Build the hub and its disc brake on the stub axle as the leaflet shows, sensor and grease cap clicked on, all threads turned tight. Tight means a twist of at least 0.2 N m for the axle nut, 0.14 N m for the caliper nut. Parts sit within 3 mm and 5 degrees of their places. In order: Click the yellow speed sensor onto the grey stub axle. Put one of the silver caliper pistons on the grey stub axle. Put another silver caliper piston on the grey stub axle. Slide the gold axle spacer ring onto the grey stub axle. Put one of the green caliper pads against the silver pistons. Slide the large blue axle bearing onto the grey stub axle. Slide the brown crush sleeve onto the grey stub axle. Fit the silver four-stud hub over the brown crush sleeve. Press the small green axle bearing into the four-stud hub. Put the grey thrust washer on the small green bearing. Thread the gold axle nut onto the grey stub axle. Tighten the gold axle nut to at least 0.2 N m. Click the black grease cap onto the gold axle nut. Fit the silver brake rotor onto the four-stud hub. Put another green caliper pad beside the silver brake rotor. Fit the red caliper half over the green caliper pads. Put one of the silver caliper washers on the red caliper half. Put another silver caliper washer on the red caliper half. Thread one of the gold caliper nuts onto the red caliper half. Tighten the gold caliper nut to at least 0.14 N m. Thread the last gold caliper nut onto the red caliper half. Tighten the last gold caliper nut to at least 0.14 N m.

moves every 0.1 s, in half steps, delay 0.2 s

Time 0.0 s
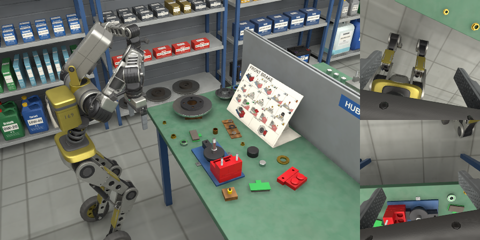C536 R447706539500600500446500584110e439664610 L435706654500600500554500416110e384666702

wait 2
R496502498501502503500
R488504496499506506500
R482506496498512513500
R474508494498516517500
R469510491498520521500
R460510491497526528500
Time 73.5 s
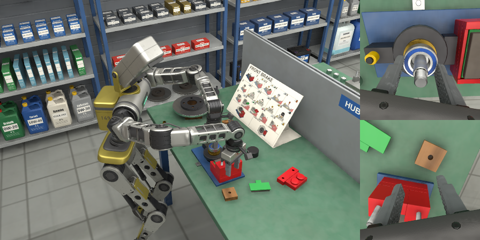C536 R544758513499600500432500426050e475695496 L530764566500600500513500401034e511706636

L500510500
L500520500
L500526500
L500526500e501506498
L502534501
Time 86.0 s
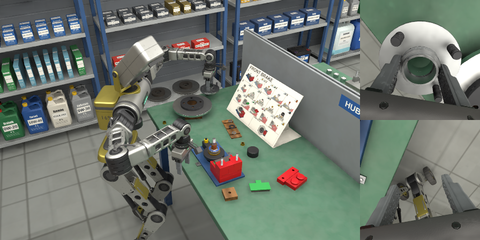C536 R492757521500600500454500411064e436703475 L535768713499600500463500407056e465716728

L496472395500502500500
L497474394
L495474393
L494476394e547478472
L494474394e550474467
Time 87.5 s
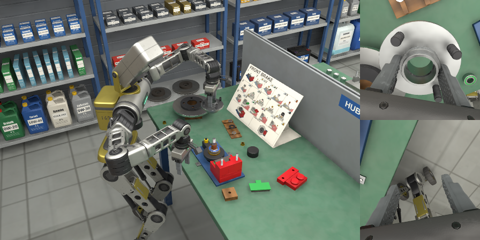C536 R492758521500600500454500411064e436703475 L532748631500600500462500407056e502701696

L493476396e527482410
L495476397e519482407
L495476397e513486406
L495478397e506486402
L493480396e499486399
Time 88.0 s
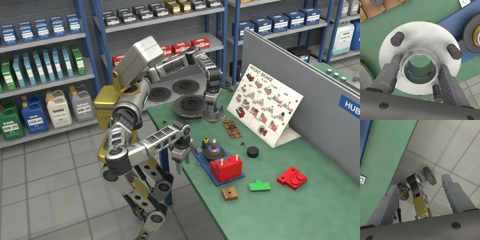C536 R492758521500600500454500411064e436703475 L531744606500600500462500408056e511696672

L495484397499502497500e493492396
L494486399e487500400
L497490416e483502413
L497492438e484502434
L500492469e488498465
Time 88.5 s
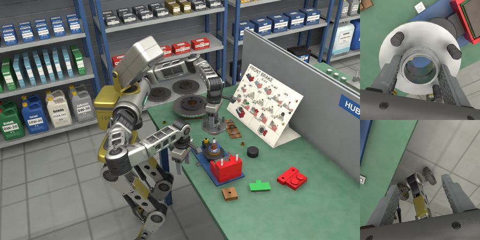C536 R492758520500600500454500411064e436703475 L530741577500600500461501408056e510694644

Le495496491
hold
hold
hold
hold
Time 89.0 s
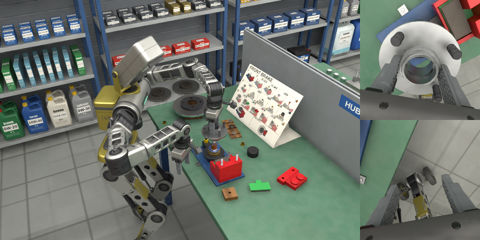C536 R492758521500600500454500411064e436703475 L530741566500600500461500408056e508695635

L499512502
L500534500
L500548500
L499548502e508522502
L499544502e505518503
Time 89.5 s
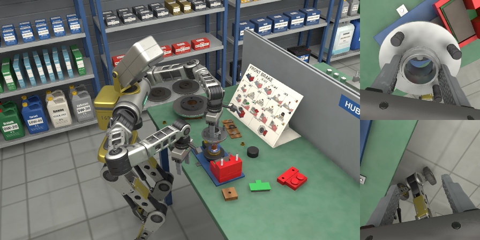C536 R492758520500600500454500411064e436703475 L530747566500600500461500408056e509697635

L499538502e505518503
L497526501e504514502
L497514501e502506501
L498502499
hold
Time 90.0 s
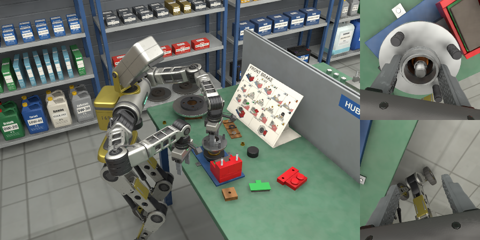C536 R492758521500600500454500411064e436703475 L530759566501600500461500408056e511703636

hold
L500502500
L501500503
L501500503500500500500
L498500504
L496500503
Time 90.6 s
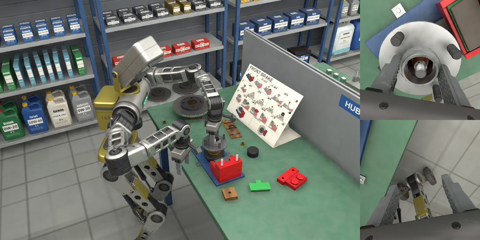C536 R492758520500600500454500411064e436703475 L530759566500600500461500408056e511703636

L496500500
hold
L497500496
hold
L500500496
hold
L501500498
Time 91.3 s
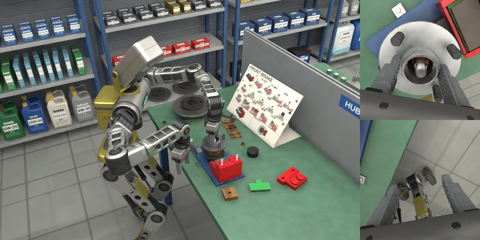C536 R492758521500600500454500411064e436703475 L530759566500600500461500408056e511703636

L502500501
hold
L500500500
L498500499
hold
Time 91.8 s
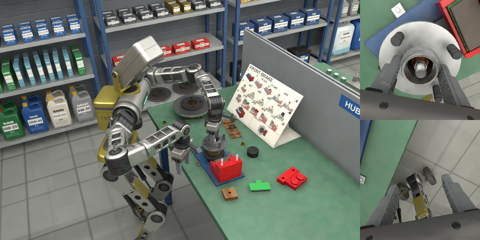C536 R492758521500600500454500411064e436703475 L530759566500600499461499408056e511704636

hold
L502500501
L503500504
hold
L498500504
